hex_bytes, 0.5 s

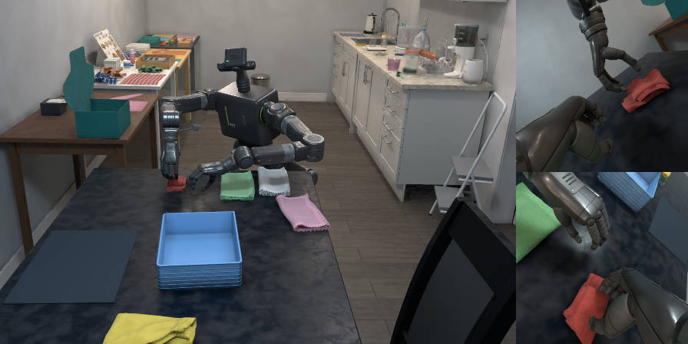R -325 802 1998, -1 92 38, 3 38 -92, 51, tips 15 14 125, 21 79 126, 4 80 125, -12 79 121, -28 81 110. L -221 825 1899, -45 89 -6, 88 45 11, 30, tips 15 -24 124, 21 -69 125, 4 -69 125, -12 -69 122, -28 -71 109. Base. Camera 1632, 1 37 93, 100 -2 0

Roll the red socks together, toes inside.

80C87385A7D87E37CF7E97FE82E8008007F18008007EC8007FF7EE8017FF7E2800800800800800800800B08800800800800800800800800800800800800800800800800800800
